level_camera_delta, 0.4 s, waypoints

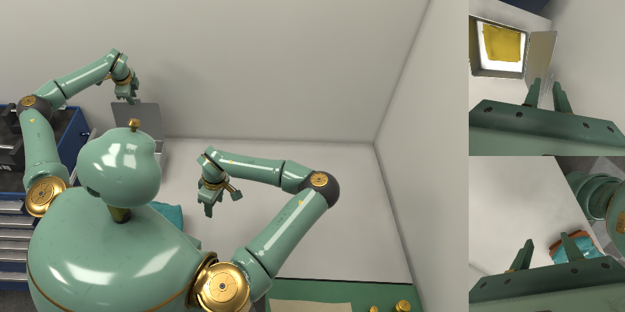R -72 929 645, -5 100 1, -45 -1 -89, 55. L -393 851 1083, 0 95 31, 5 -31 95, 25. Base. Camera 1131, -1 74 68, 100 1 0

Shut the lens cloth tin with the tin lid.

L499518500501501500497 B500500500
